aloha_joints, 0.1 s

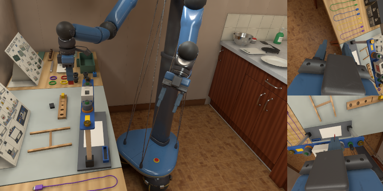R joints -19 50 58 0 -108 51, 663 -19 320, 0 0 -100, -53 -85 0, 1. L joints 33 18 116 11 -100 4, 541 465 363, 56 14 -81, 47 -87 18, 51. Torso joints 820. Base. Camera 1109 850 813, -64 -57 -52, -70 71 8
[0.580, 0.312, 2.030, 0.199, -1.747, 0.063, 0.55, -0.327, 0.874, 1.017, -0.003, -1.892, 0.885, 0.01, 0.820, 0.000, 0.000, 0.000]

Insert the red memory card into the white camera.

[0.580, 0.312, 2.030, 0.200, -1.748, 0.063, 0.55, -0.401, 0.883, 1.064, -0.001, -1.940, 0.978, 0.00, 0.820, 0.000, 0.000, 0.000]
